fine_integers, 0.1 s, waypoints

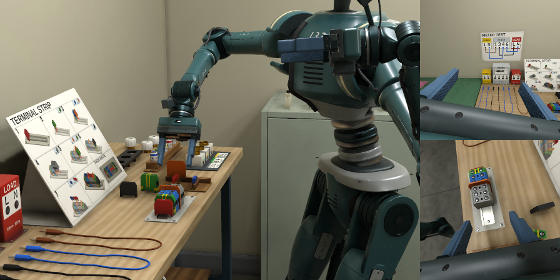R 417 -174 99, 30 53 -80, 87 -49 0, 68. L 371 465 457, 91 -41 -7, -41 -87 -26, 110. Base. Camera 841 1571 602, -28 -93 -24, -96 29 -2
41727,-17435,9859,-23378,-13662,-7856,6783,37089,46466,45726,20909,-7484,20664,11000,0,0,0

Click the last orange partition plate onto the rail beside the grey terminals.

39785,-24787,10128,-23384,-13732,-7827,6783,37103,46465,45719,20919,-7481,20660,11000,-31,-10,-1
